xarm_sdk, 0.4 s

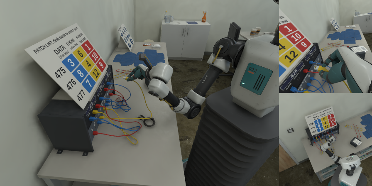R 431 -398 277, 58 -50 -64, -57 -81 13, 2, tips 17 34 124, 18 57 125, 6 45 63, -10 43 56, -22 42 51. Base. Camera 726 240 683, -39 -71 -58, -87 49 0
arm.set_servo_cartesian([430.7, -398.3, 277.2, 168.8, -49.5, -26.3])
arm.set_gripper_position(17)
arm.move_thumb(16.8, 33.8, 124.1)
arm.move_index(17.7, 56.6, 125.5)
arm.move_middle(6.3, 44.9, 62.7)
arm.move_ring(-9.8, 43.4, 55.6)
arm.move_little(-21.9, 41.5, 50.7)
base.move(0.0, 0.0, 0.0)

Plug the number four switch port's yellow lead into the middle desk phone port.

arm.set_servo_cartesian([492.4, -424.6, 209.3, 179.7, -43.4, -33.0])
arm.set_gripper_position(0)
arm.move_thumb(19.6, 56.8, 115.1)
arm.move_index(20.1, 33.9, 114.5)
arm.move_middle(6.2, 44.6, 63.2)
arm.move_ring(-10.3, 42.9, 55.7)
arm.move_little(-21.6, 41.4, 50.9)
